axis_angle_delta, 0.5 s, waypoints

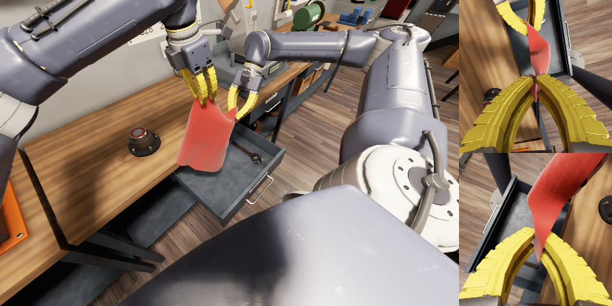R 459 -349 1067, -21 56 -80, 88 46 9, 0. L 450 -230 1202, 1 -17 -98, -100 -4 0, 3. Camera 80 -44 1477, 49 -36 -79, -59 -81 0

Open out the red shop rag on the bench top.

right position: 4.1 -4.5 3.4; rotation: -0.57 -0.63 -0.52 20.6; gripper: 0.1
left position: 2.5 -0.5 -1.6; rotation: -0.02 -0.03 1.00 39.7; gripper: 0.6
